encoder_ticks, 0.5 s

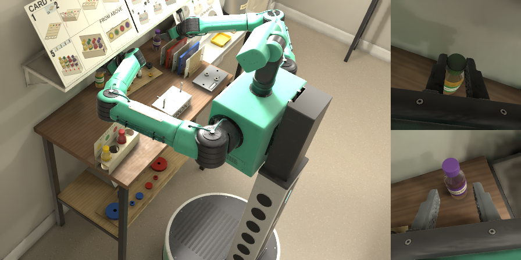R joints 84 60 -98 95 -138 45 63, 754 -415 121, 76 -7 -65, -9 -100 0, 46. L joints 84 8 -98 74 -150 76 94, 800 4 128, 79 20 -57, 25 -97 0, 24. Torso joints 585. Base. Camera -318 1137 1459, 32 -61 -73, -81 -57 13
3007,2736,937,3126,474,2558,2765,46,3002,2144,929,2891,341,2916,3116,24,585,0,0,2048

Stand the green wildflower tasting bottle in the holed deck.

3018,2736,921,3125,476,2552,2770,46,3030,2281,898,3179,357,3126,3279,0,585,0,0,2048
